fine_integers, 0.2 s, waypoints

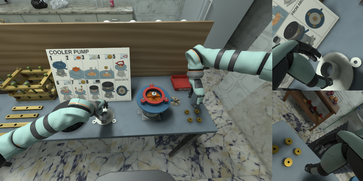R 449 -288 122, 0 1 -100, -100 -6 0, 34, tips 12 16 105, 20 63 105, 6 62 105. L 442 150 47, 0 0 -100, -99 17 0, 51, tips 13 -8 105, 20 -71 105, 5 -71 105. Base. Head -2 41. Camera 150 -4 551, 65 -3 -76, -4 -100 1
44927,-28801,12216,-22828,21466,206,3369,1247,1615,10452,2009,6254,10506,564,6234,10501,44228,14997,4689,20227,-24037,-45,5072,1258,-759,10468,1986,-7087,10542,483,-7095,10532,0,0,0,-410,7168

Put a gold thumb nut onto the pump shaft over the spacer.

44843,-29949,6801,-26203,17338,-4,3359,1259,1623,10453,2005,6303,10582,562,6288,10579,44230,15006,4691,20225,-24037,-42,5054,1236,-745,10465,1983,-7108,10543,478,-7116,10535,2,-14,0,-403,7167
